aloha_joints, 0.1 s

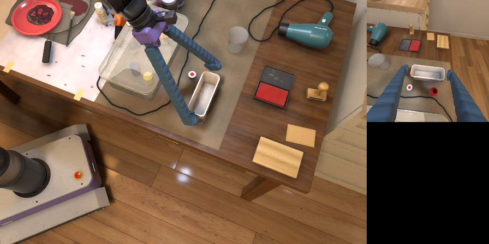R joints 1 55 110 -115 24 -25, 835 -169 70, 39 -38 -84, -70 -71 0, 184. Torso joints 272. Camera 629 -540 875, 12 35 -93, 93 -38 -2
[0.021, 0.957, 1.927, -2.001, 0.420, -0.435, 0.97, 0.272]

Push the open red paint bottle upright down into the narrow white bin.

[0.020, 0.947, 1.937, -2.008, 0.420, -0.427, 0.97, 0.272]
